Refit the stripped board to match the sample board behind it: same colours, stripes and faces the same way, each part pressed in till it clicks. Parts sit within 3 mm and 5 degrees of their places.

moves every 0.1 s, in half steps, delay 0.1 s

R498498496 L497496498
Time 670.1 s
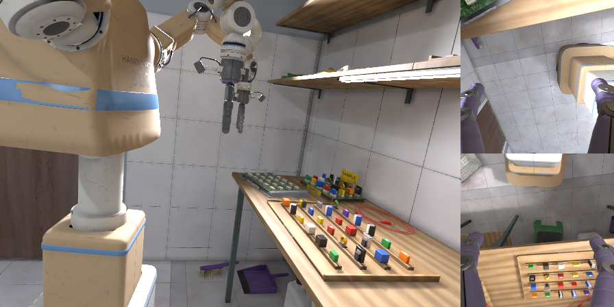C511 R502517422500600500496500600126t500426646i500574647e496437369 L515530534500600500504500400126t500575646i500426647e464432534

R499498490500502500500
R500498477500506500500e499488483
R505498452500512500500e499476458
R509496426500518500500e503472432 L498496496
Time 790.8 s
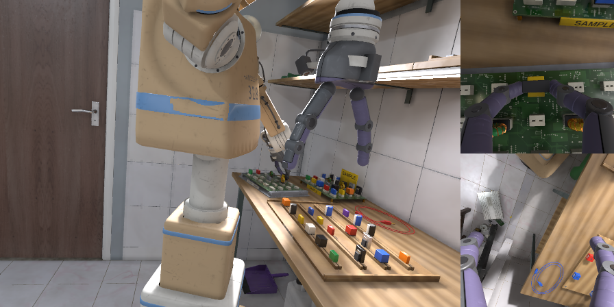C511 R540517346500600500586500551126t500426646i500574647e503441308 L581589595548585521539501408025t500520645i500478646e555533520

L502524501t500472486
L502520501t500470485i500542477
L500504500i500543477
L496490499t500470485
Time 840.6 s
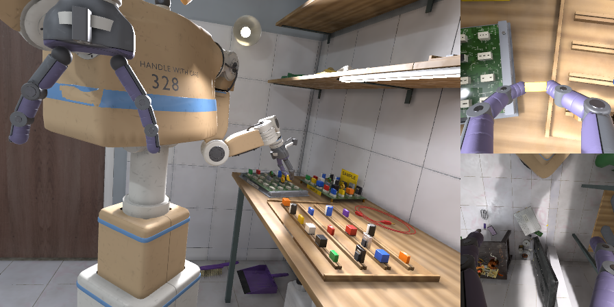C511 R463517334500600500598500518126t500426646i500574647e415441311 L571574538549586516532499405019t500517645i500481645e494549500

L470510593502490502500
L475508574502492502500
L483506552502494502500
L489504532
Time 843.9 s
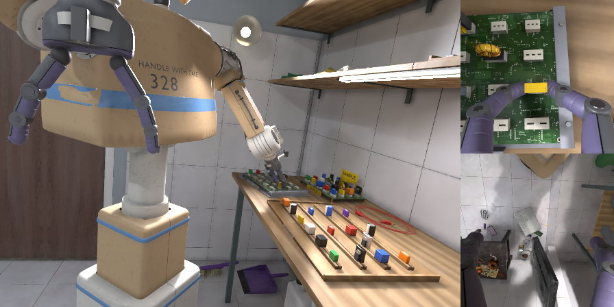C511 R463517334500600500598500518126t500426646i500574647e416441311 L571591561548585521540501408019t500517645i500481645e534535485

hold
hold
hold
hold
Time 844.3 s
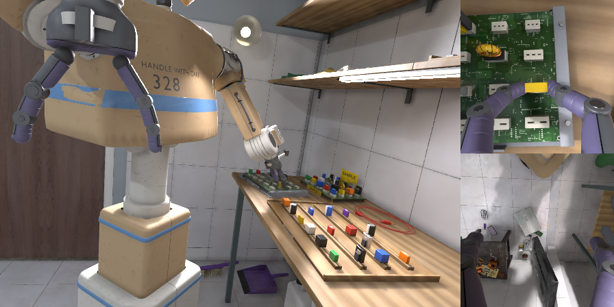C511 R464517335500600500598500518126t500426646i500574647e415441311 L571590561547586521540500408019t500517645i500481645e532537486

Lt500477489i500533483
Lt500492497i500512496
Lt500501500i500499500
Lt500503500i500497500
Lt500503500i500497500
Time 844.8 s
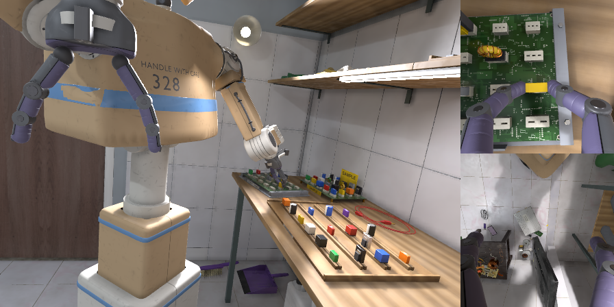C511 R464517335500600500598500518126t500426646i500574647e415441311 L571589561547586521540501408023t500519646i500480646e532537486

L496498500498500500500
hold
L498500500t500502500i500499500
L498498500t500503500i500499500
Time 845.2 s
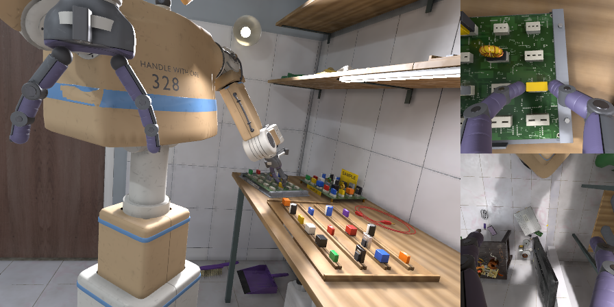C511 R463517334500600500598500518126t500426646i500574647e415441311 L571589561547586521540500408027t500521646i500478646e531537486

L498486500i500498500
L498472500t500505501i500495501
L498450500
L502438492t500504500
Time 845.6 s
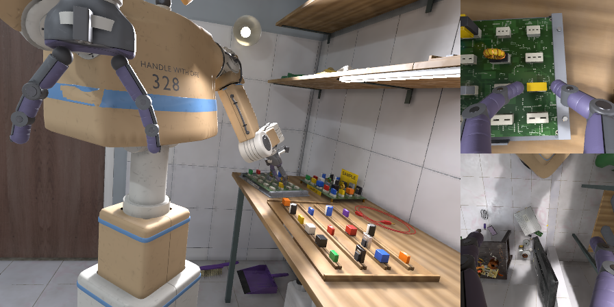C511 R463517334500600500598500518126t500426646i500574647e415441311 L571585561547586521540500408034t500526646i500475646e528539488

L509450470500504500500i500498500
L517468446498506500500
L526482419498508498500
L530490403498510498500
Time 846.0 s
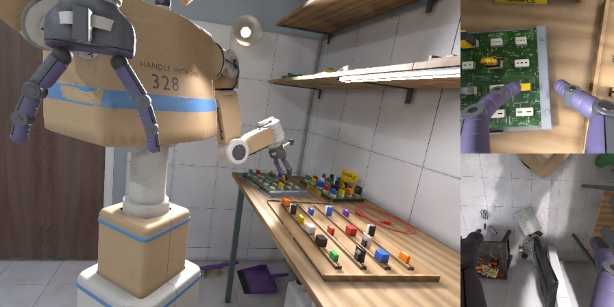C511 R463517334500600500598500518126t500426646i500574647e415441311 L573577553547586520538501408040t500529646i500472647e510547499

L528492395498510498500
L524494394498510498500
L518496394498512498500
L514496390498512498500
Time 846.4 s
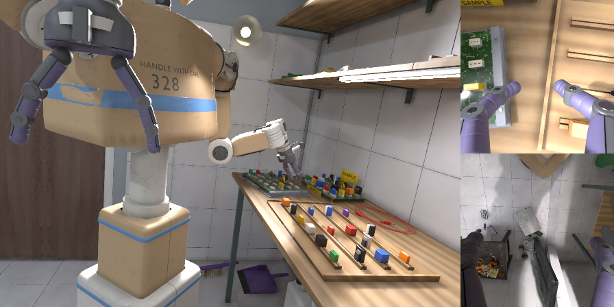C511 R463517334500600500598500518126t500426646i500574647e415441311 L579576531548586517532501405040t500529646i500472647e498548506

L506498388498510498500
L498500386498510498500
L488502388498512500500
L482502390496512500500
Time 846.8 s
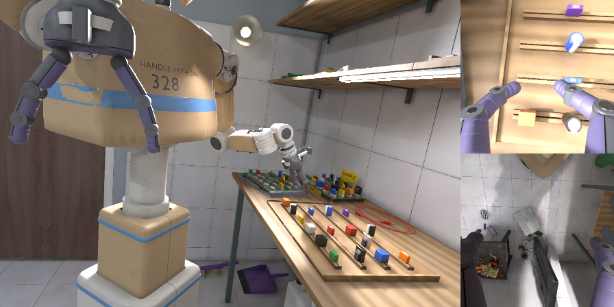C511 R463517334500600500598500518126t500426646i500574647e415441311 L580577507550585514526501403040t500529646i500472647e500542528

L478504390496512500500
L474504395496510500500
L472502409496510500500
L474500424496508502500
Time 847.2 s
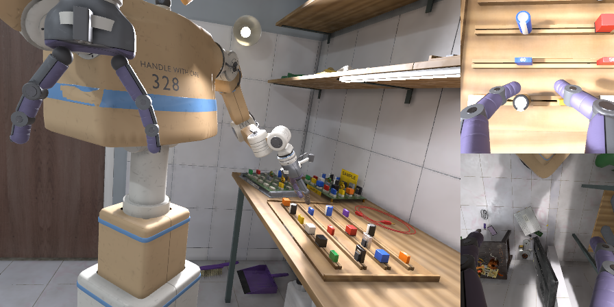C511 R464517334500600500598500518126t500426646i500574647e415441311 L576580486551585511519501402040t500529646i500472647e520530538

L481498446498506502500
L489498466498504500500
L496496484
hold
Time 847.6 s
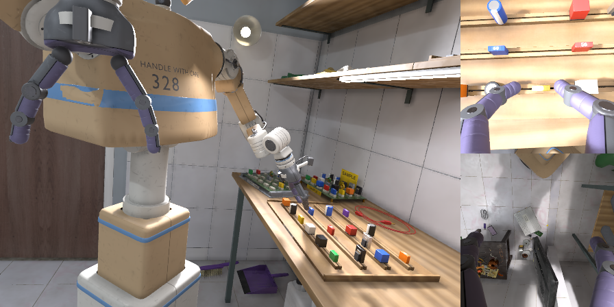C511 R463517334500600500598500518126t500426646i500574647e415441311 L573580476551585509516501401040t500529646i500472647e528528534

hold
hold
hold
hold
L498496498
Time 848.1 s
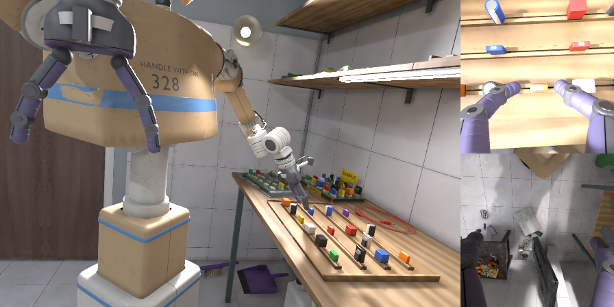C511 R463517334500600500598500518126t500426646i500574647e415441311 L573580476551586508516500401040t500529646i500472647e528528534

hold
hold
hold
L498510502t500498500i500504499
